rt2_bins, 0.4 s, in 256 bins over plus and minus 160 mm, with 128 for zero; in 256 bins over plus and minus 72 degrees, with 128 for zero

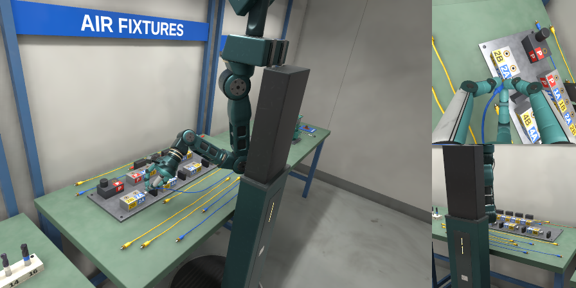R 254 256 108, 45 35 -82, 62 -79 0, 8, tips 0 -14 152, 7 4 149, -13 7 152. Base. Camera -421 887 730, 48 -78 -41, -82 -57 12

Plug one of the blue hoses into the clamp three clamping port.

0 151 84 137 128 174 89 255 128 130 127 127 127 127 130 127 127 128 128 128
